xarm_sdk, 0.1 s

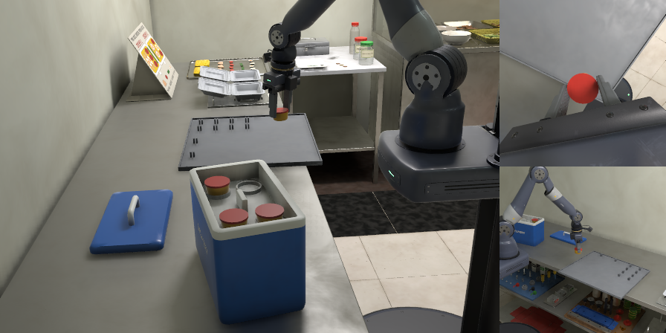R 396 -301 150, 7 -10 -99, -73 -68 2, 49. Base. Camera 541 1224 629, -3 -92 -39, -100 5 -4
arm.set_servo_cartesian([395.6, -300.9, 149.6, 179.0, -7.0, -47.2])
arm.set_gripper_position(379)
base.move(0.0, 0.0, 0.0)

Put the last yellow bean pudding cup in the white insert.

arm.set_servo_cartesian([407.9, -247.4, 161.2, 179.5, -6.7, -42.0])
arm.set_gripper_position(363)
base.move(0.0, -0.1, 0.0)
